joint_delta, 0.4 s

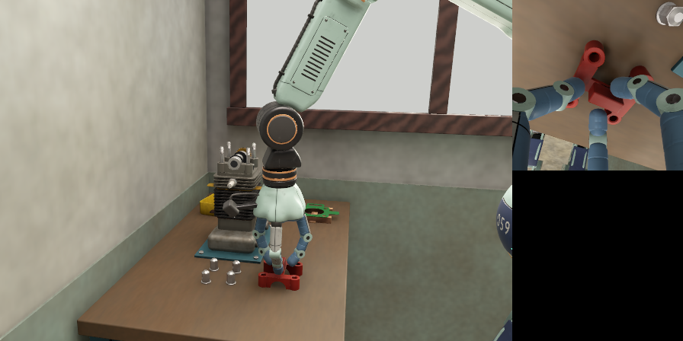R joints -2 50 98 -5 28 106, 495 9 42, -3 -4 -100, -17 -98 4, 28, tips 0 -22 147, 19 11 147, -19 11 146. Torso joints 299. Base. Camera 520 792 411, 2 -97 -25, -100 -3 1

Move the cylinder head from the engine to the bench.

R500474509502517497501t500500500i500500500m500500500 B500500500
